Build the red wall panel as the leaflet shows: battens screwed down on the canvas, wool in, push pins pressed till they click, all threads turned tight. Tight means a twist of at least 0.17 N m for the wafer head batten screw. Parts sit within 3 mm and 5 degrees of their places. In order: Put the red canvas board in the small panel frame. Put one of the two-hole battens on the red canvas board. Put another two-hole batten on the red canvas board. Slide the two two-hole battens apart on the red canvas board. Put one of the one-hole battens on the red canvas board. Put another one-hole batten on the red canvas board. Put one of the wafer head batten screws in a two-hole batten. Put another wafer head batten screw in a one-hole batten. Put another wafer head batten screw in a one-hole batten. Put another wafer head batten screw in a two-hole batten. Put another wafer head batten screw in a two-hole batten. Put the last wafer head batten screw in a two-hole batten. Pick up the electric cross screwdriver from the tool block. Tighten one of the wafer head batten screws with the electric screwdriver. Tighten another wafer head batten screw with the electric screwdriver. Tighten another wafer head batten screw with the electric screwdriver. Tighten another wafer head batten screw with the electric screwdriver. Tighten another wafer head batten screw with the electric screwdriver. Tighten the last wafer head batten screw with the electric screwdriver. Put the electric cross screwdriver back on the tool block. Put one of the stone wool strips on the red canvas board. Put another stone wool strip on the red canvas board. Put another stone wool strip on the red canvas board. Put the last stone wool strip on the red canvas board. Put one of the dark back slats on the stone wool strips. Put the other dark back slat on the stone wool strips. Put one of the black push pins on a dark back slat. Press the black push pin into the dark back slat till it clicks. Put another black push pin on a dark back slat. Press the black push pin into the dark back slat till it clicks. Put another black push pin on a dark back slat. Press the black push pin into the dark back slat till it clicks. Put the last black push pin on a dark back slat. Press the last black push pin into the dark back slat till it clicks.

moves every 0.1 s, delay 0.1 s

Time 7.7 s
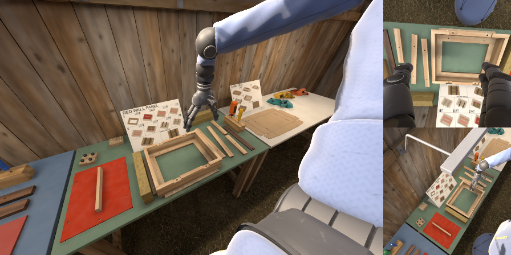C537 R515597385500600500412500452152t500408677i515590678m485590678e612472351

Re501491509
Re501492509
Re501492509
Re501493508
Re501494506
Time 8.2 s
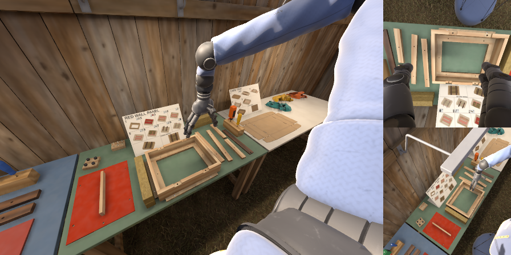C537 R515607385500600500412500452152t500408677i515590678m485590678e611476355

Re501496506
Re501497505
Re501497505
Re501497504
Re502498504
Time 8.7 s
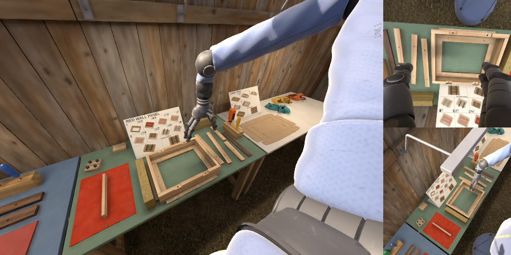C537 R515613385500600500412500452152t500408677i515590678m485590678e610479357

R500498498
Re502500502
hold
hold
Re502501502
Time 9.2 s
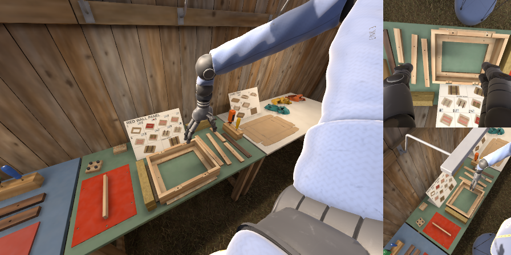C537 R515616385500600500412500452152t500408677i515590678m485590678e610480358

hold
hold
hold
hold
hold
hold
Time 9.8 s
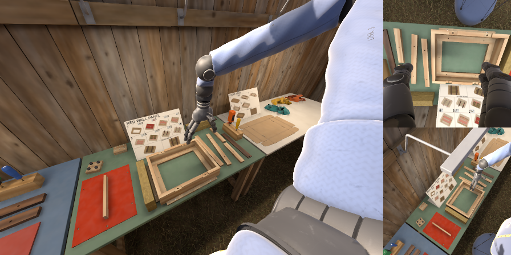C537 R515616385500600500412500452152t500408677i515590678m485590678e610481358

R500498499
R501497499
R502497499500501500500
R502497499
R503497500501501501500
R504497500501502501500
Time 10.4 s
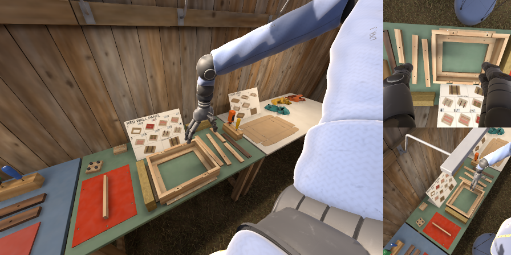C537 R516616386499600500412499453152t500408677i515590678m485590678e612481357

R505496500e507501496
R506496500500502500500e506500496
R506495500500502500500e509501495
R507496501501503501500e511503495
R508495501501503501500e512502494
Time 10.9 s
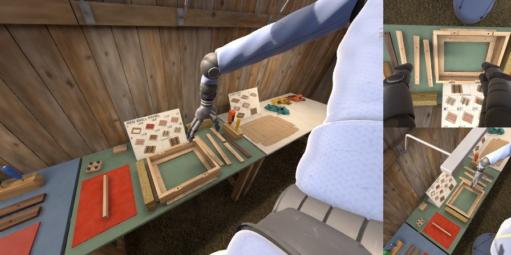C537 R520614387498600501410498457152t500408677i515590678m485590678e616481355

R509495501501503501500e513503494
R510495500500503501500e513504493
R510495500500504501500e514504493
R510495501501504501500e514503492
R511495501501504501500e515504492
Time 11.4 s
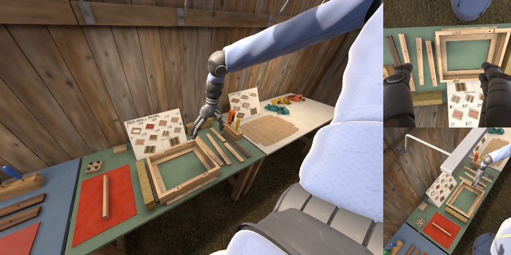C537 R525612388495600502407496463152t500408677i515590678m485590678e622481350

R511495500500504501500e516505491
R511495500500504502500e517505490
R512495500500504502500e517506490
R512495500500504502500e518507490
R512496500500505502500e518508490
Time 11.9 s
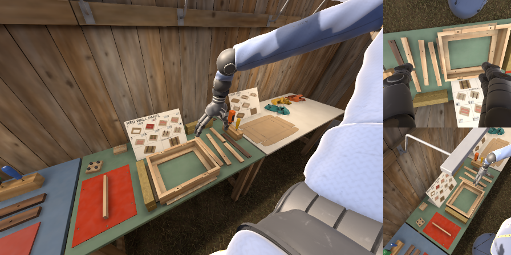C537 R531611389492600502405493470152t500408677i515590678m485590678e630483345

R512496499501505502500e518508489
R512496499501505502500e519509489
R512497498500505502500e519510489
R512497498499505503500e519511489
R511498498499505503500e520512489
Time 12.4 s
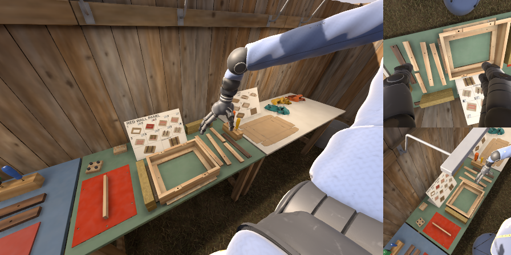C537 R538610389487599503403488479152t500408677i515590678m485590678e640487339

R511498498500505503500e520513488
R510499497500504503500e519515489
R509499496499504503500e520516489
R508499496499505504500e519516489
R508500496499505504500e519517489
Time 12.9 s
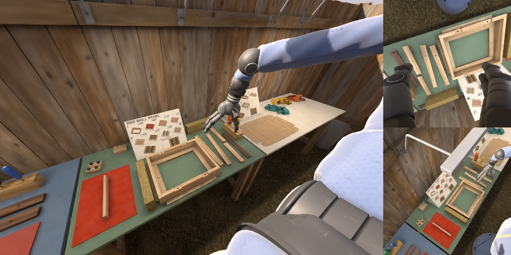C537 R543610388481598503403481487152t500408677i515590678m485590678e650494332

R507501495499505504500e519519489
R506502494499504504500e518521490
R505502494499504504500e518522490
R503502495499504504500e517522491
R501503494498504505500e516524492
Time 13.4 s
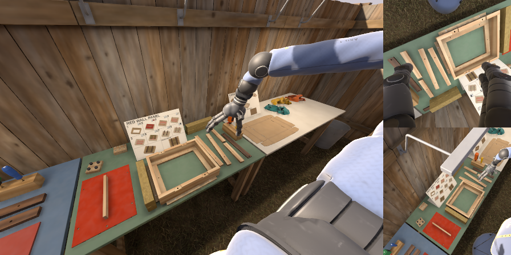C537 R546611386473596503404473496152t500408677i515590678m485590678e659503327

R500504494498504505500
R499504494498504505500
R498504494498503505500
R496504493498503505500
R494504493498503505500
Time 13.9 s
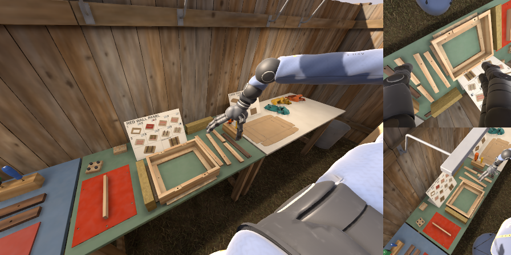C537 R545614384464593501407464503152t500408677i515590678m485590678e666516324

R492504493498502505500e510528497
R490505493497502505500e510529499
R489505492497502506500e509530498
R488504492497501506500e507528499
R486504492497500506500e505528501
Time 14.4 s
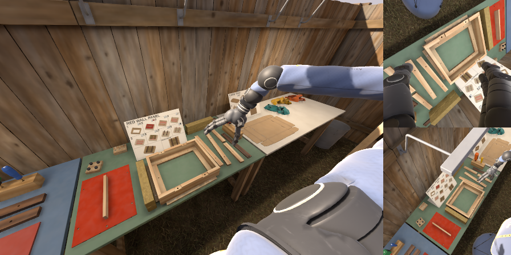C537 R539617380454589497412454509152t500408677i515590678m485590678e670531323

R484504492497500505500e503524503
R482504492498501505500e501523503
R481503492498500505500e501524504
R480502491497499505500e499522506
R479502491497499505500e500520506
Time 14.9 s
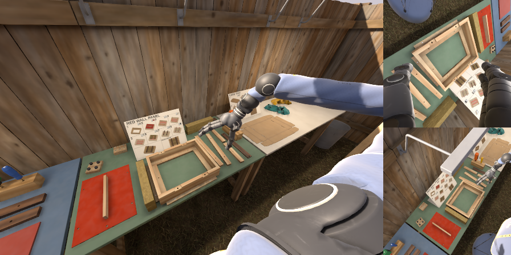C537 R531619377447584493416447511152t500408677i515590678m485590678e671546327

R478502491497499505500e498520507
R476499491498499505500e497518508
R476500490497498505500
R475499489497498505500
R474499489498497505500
